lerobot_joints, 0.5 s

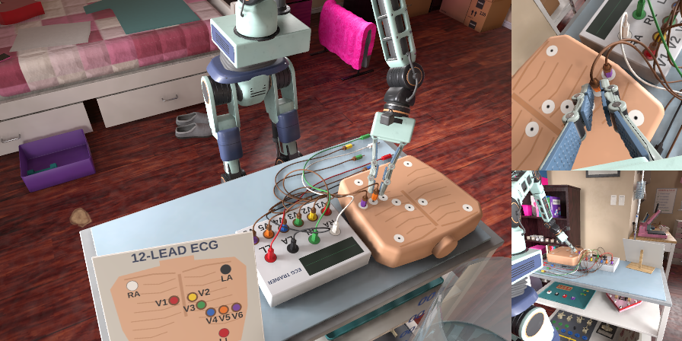R joints -23 54 -5 95 -68 33 124, 648 44 122, 44 -45 -78, -70 -71 1, 13. Torso joints 422. Base. Camera 1157 -542 860, -65 31 -69, 43 90 0
{"j1.pos": -22.7, "j2.pos": 54.2, "j3.pos": -5.2, "j4.pos": 94.6, "j5.pos": -68.5, "j6.pos": 33.3, "j7.pos": 124.3, "grip.pos": 9, "t1.pos": 422.0, "forward.pos": 0.0, "left.pos": 0.0, "turn_left.pos": 0.0}

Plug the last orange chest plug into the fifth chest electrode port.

{"j1.pos": -23.1, "j2.pos": 56.3, "j3.pos": -5.6, "j4.pos": 93.6, "j5.pos": -68.7, "j6.pos": 32.6, "j7.pos": 125.3, "grip.pos": 0, "t1.pos": 421.7, "forward.pos": -0.1, "left.pos": 0.0, "turn_left.pos": 0.0}
